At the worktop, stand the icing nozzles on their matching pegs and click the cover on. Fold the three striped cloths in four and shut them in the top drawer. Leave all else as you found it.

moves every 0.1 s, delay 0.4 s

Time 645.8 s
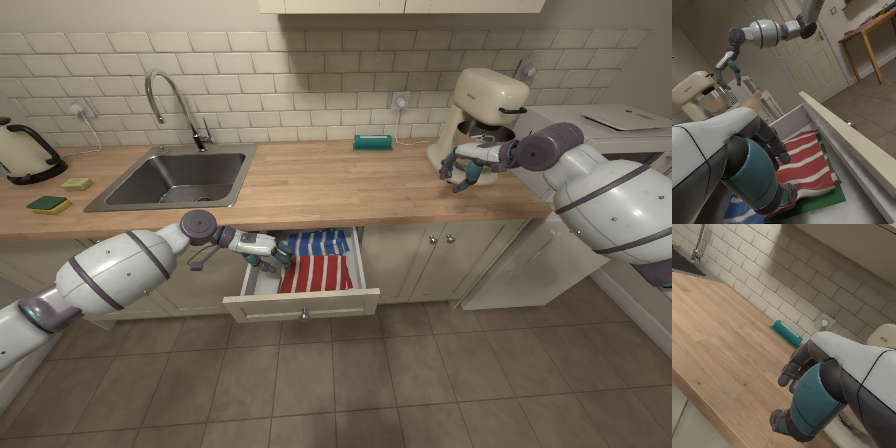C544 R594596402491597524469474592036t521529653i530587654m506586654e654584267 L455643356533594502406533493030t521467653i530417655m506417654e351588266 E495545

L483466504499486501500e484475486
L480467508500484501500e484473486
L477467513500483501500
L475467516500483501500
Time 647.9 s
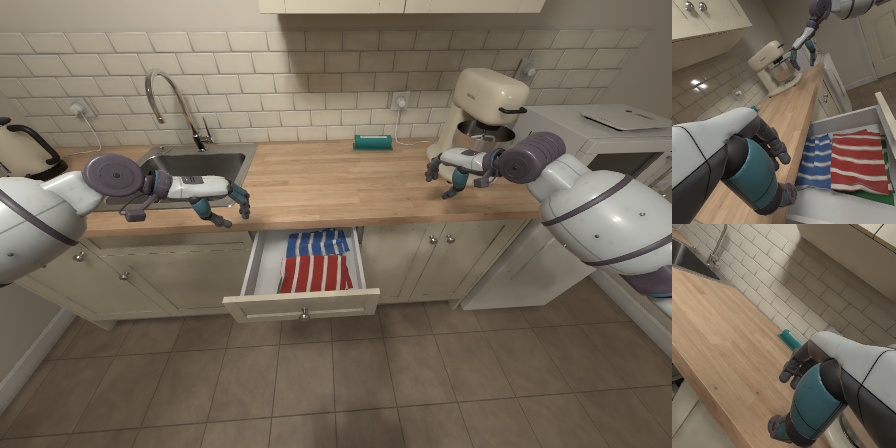C544 R578598396498594534459468586057t521519653i530597654m506597654e652589266 L432603369522597514419526447030t521467653i530417655m506417654e337564255 E495545

R455508478509493492500
R455509478509493492500
R455509478509493492500
R455510477509492492500
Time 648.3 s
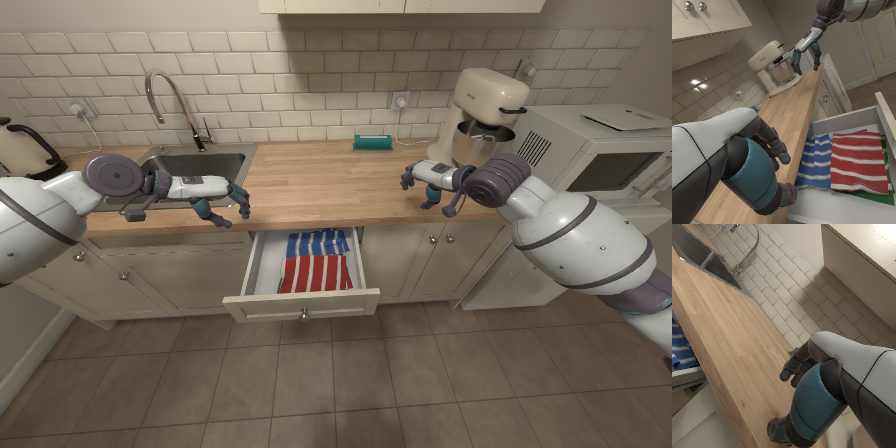C544 R561601389504590544449464578059t521518653i530598654m506598654e648595267 L432603369522597514419526447030t521467653i530417655m506417654e337564255 E495545

R454509476509492492500
R454510476509492491500
R454510475510492491500
R454511475510492492500e475523502
